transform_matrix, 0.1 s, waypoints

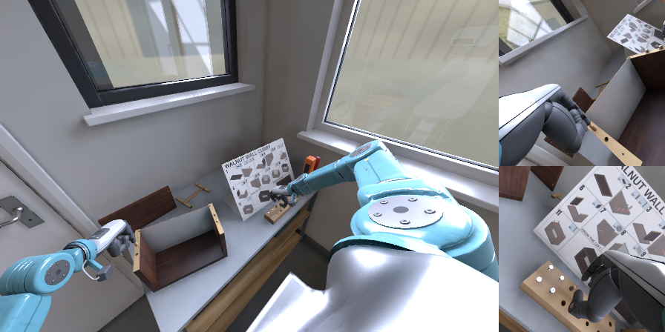R 401 -558 834, 0 0 -100, 100 0 0, 12, tips 17 28 106, 17 66 108, 7 44 74. L 561 8 987, 16 -23 -96, -74 62 -27, 0, tips 21 -44 80, 17 -47 124, 6 -44 74. Base. Head -44 37. Camera 98 -61 1491, 58 -56 -59, -70 -72 0
right matrix: -0.004 1.000 0.000 0.401 1.000 0.004 -0.003 -0.558 -0.003 0.000 -1.000 0.834; gripper: 0.012; thumb: 0.017 0.028 0.106; index: 0.017 0.066 0.108; middle: 0.007 0.044 0.074
left matrix: -0.655 -0.738 0.160 0.561 -0.752 0.618 -0.228 0.008 0.069 -0.270 -0.960 0.987; gripper: 0.000; thumb: 0.021 -0.044 0.080; index: 0.017 -0.047 0.124; middle: 0.006 -0.044 0.074
base: 0.000 0.000 0.000
head: -0.773 0.637

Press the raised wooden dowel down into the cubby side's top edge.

right matrix: -0.003 1.000 0.001 0.401 1.000 0.003 0.008 -0.558 0.008 0.001 -1.000 0.835; thumb: 0.017 0.028 0.107; index: 0.018 0.066 0.108; middle: 0.007 0.044 0.073
left matrix: -0.655 -0.738 0.160 0.558 -0.752 0.618 -0.228 0.009 0.069 -0.270 -0.960 0.978; thumb: 0.021 -0.045 0.081; index: 0.017 -0.049 0.125
head: -0.771 0.638
